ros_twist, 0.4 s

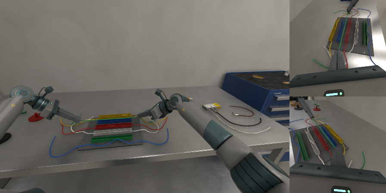R 629 419 909, -2 82 -57, 100 2 -1, 0. L 406 680 909, 60 -35 -71, -50 -87 1, 1. Camera 130 56 1336, 75 50 -44, 56 -83 0

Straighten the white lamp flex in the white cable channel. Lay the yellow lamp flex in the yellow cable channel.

right_twist: {linear: {x: -0.049, y: -0.041, z: 0.001}, angular: {x: -0.05, y: -0.01, z: 0.15}}
right_gripper: {position: 0.000}
left_twist: {linear: {x: -0.049, y: -0.041, z: 0.000}, angular: {x: 0.01, y: 0.01, z: 0.04}}
left_gripper: {position: 0.000}
